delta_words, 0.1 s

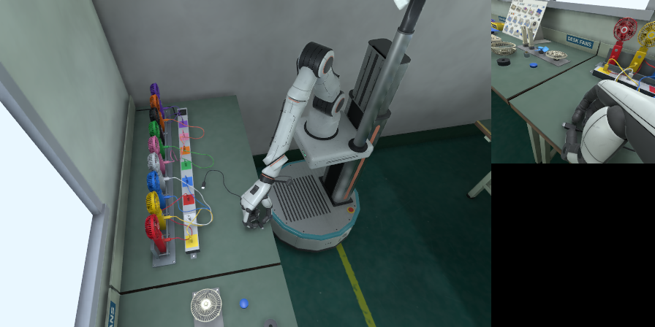R 52 1138 600, 17 90 -41, -87 -5 -48, 6, tips 25 47 154, 25 87 156, 9 62 105, -14 57 94, -30 55 85. Base. Camera 1137, -1 77 64, 100 1 0

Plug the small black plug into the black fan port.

R right 0 close 4t499503500i500496500m500499501r500500500l500500500 B500500500
